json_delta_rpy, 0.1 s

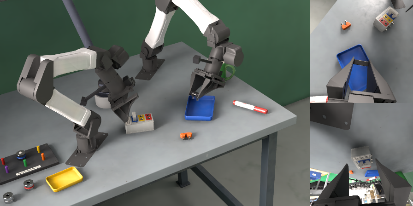R 140 -162 66, 41 22 -88, -48 88 -1, 75. L 350 13 78, -24 -54 -81, -90 43 -2, 39. Camera 841 -1529 1018, -33 79 -51, 93 35 -7

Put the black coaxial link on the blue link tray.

{"right": {"position": {"x": -3.5, "y": -1.1, "z": 13.2}, "rotation": {"roll": -0.2, "pitch": 0.0, "yaw": 0.1}}, "left": {"position": {"x": 4.7, "y": 5.9, "z": -3.6}, "rotation": {"roll": 0.3, "pitch": 0.1, "yaw": 1.5}, "grip": 0.39}}
